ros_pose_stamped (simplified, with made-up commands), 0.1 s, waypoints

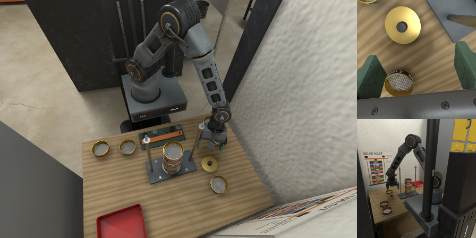R 440 200 136, 26 -14 -96, -48 -88 0, 94. Base. Camera 689 -90 807, -52 25 -82, 33 94 8
pose: {position: {x: 0.4395, y: 0.2005, z: 0.1364}, orientation: {x: 0.958, y: -0.243, z: 0.144, w: 0.039}}
gripper: {position: 0.0940}
base: {forward: 0.0000, left: 0.0000, turn_left: 0.000}

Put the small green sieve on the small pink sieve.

pose: {position: {x: 0.4649, y: 0.2131, z: 0.1189}, orientation: {x: 0.952, y: -0.261, z: 0.153, w: 0.044}}
base: {forward: 0.0000, left: 0.0000, turn_left: 0.001}
